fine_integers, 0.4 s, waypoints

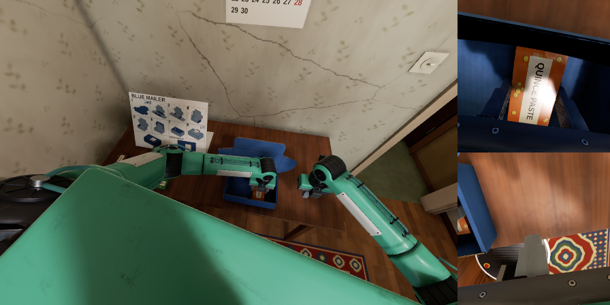R 487 -158 142, 0 0 -100, 18 -98 1, 0. L 495 22 17, 1 0 -100, 18 -98 0, 56. Base. Head 22 55. Camera 114 33 830, 53 21 -82, 37 -93 0
48717,-15789,14198,31240,2798,53,0,49536,2186,1674,31247,2846,168,5597,0,0,0,3822,9588

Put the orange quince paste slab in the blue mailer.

48692,-15788,14199,31213,2937,167,0,49500,2280,1724,31256,2838,162,7697,-10,-4,4,3820,9587
